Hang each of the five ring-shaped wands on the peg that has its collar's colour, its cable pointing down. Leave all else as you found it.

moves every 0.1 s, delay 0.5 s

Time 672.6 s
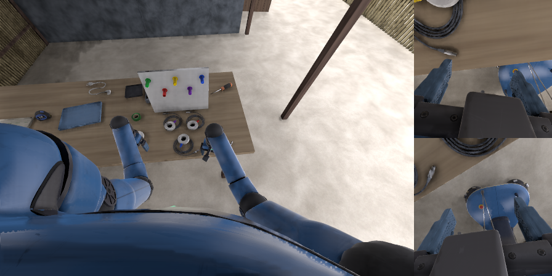C559 R508696336500600500597500478094e540643264 L402701351500600500597500478094e437647279

hold
B502500502
B506501507
B512502514
B518502520
B523503526
B528504531
B531505535
B533505538
B533505539
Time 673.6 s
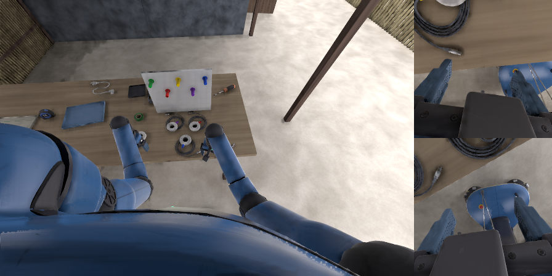C559 R507696337500600500597500478094e540643264 L402701351500600500597500478094e438647280

B533505539
B532505538
B531504535
B527504531
B523504526
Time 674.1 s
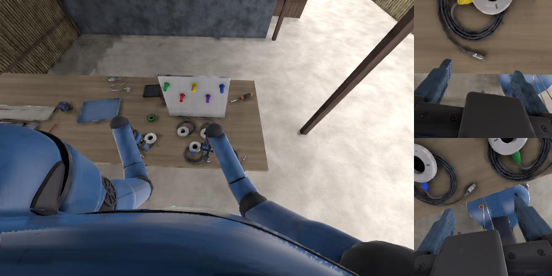C559 R507696336500600500597500478094e540643261 L402701351500600500597500478094e438647278

B518503520
B512501514
B506500507
hold
hold
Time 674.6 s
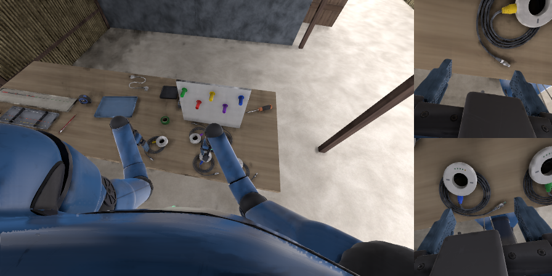C559 R507696336500600500597500478094e540643261 L402701350500600500597500478094e438647278

hold
hold
hold
R510500500500502500500 L507501503500495499500
R522500499500505500500 L516501504500489499500
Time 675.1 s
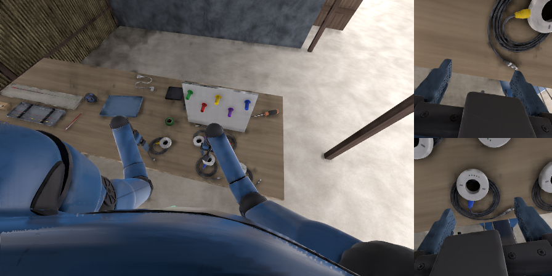C559 R508696336500600500597500478094e540643264 L402701351500600500597500478094e437647279

R535500499500509500500 L526501506500482499500
R547499498500512500500 L535501509501476498500
R555499498500514500500 L541501511500472497500
R559500499500515500500 L545502513500470496500
R560500499500515500500 L546503514500468496500
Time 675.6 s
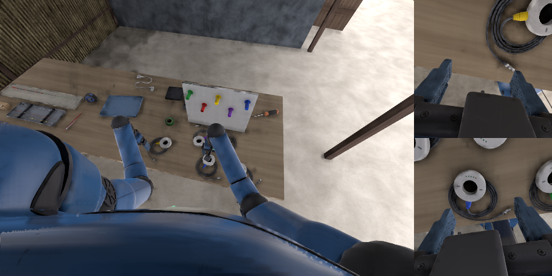C559 R509696336500600500597500476094e541643263 L403701351501600500598499481094e438647279

R560500499500515499500 L545503513499468496500
R560500499500515499500 L545503513499468496500
R560499499500515499500 L546503513498468496500
R561500499500515499500 L546502513498468496500
R561500499500515499500 L545502513498468496500
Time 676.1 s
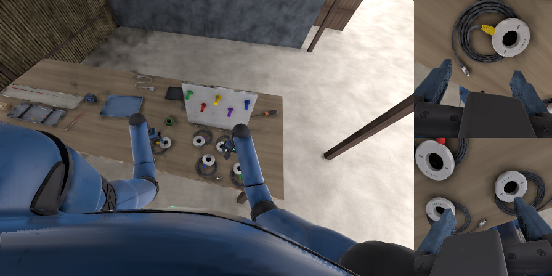C559 R539696336499600500588501452094e550647258 L425702357505600502594495533094e442647279

R560499499500515500500 L545502512497468495500
R559499499500515500500 L546502513497468495500
R556500499500514499500 L546502513497468495500
R550500499500513499500 L545502513497468495500
R538499500500510499500 L541502512497471496500
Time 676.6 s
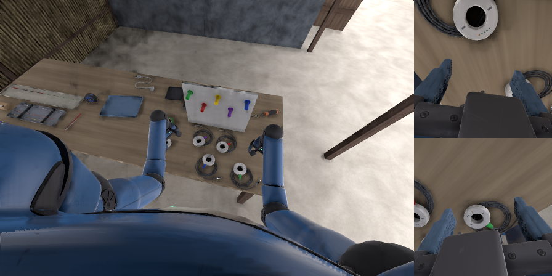C559 R573696335500600500570500429094e559647256 L451704365510599503557492582094e448646282

R526499500500506499500 L536502510497474496500
R513499500500503499500 L527501507497480496500
R503499500 L518500505498487497500
L509500503499493499500
hold
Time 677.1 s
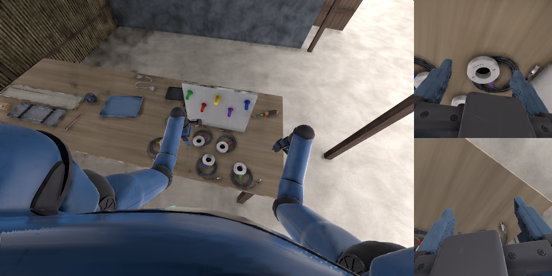C559 R603696334499600500549501413094e569644261 L476706372516599505499495600094e455644289

hold
hold
L500509498
L500518497500501500500
L499521496
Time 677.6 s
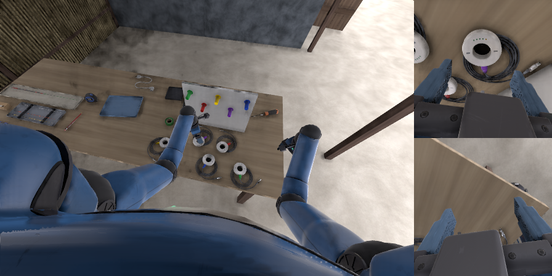C559 R608696334500600500545500411094e572643263 L487706375519598505471500596094e459641294

L499521497
L499520497
L499516499501500500460
L499515499501500500460
L499514499500500500460
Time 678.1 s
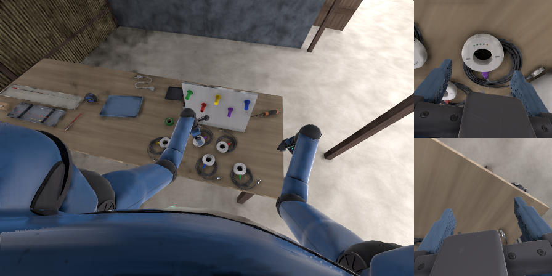C559 R608696334500600500545500411094e572643263 L487712374519598505472500596094e459641294

hold
L500502500500500500460
L500501498500500500460
L500501498500500500490
L500501499499500500490
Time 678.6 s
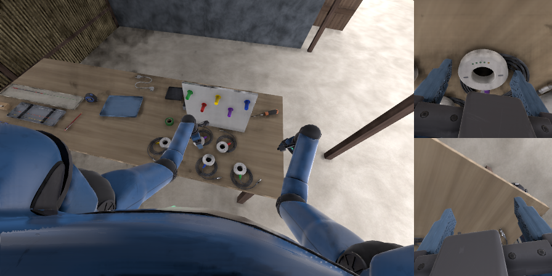C559 R608696334500600500545500411094e572643263 L487721373519598506472500596094e459641295

L500501499499500500490
hold
hold
L502491499502504500500
L505480499505508500500
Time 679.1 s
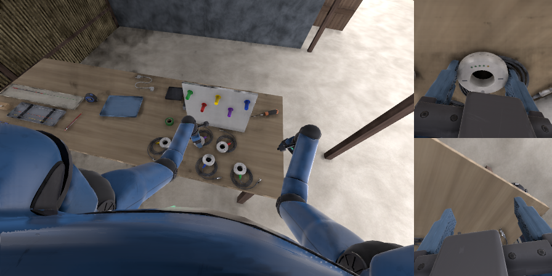C559 R608696335500600500545500411094e572643263 L487723373519598506472499596074e459641295

L508468500510512500500
L511462500513517501500
L515468499517522503500
L518478500520525505500
L518484500521526507500
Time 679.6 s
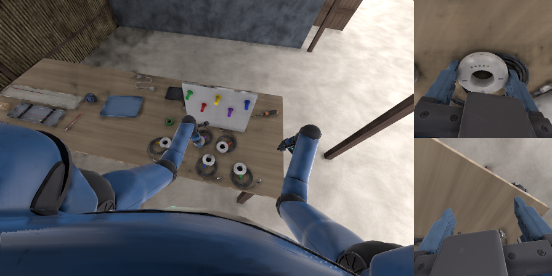C559 R608696334500600500545500411094e572643263 L488720373519598508476497597074e459641294

R500500500 L518487500521526508500
L518488500522525510500
L518487500522524512500
L518486499522523513500
L517487499521523514500
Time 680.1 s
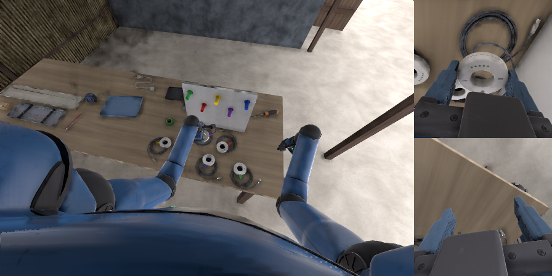C559 R608696335500600500545500411094e572643263 L495704373521593530515467593074e459647281

L517487499521521516500
L518486499522520518500
L518487498522519519500
L517486498521517520500
L517486498521516522500
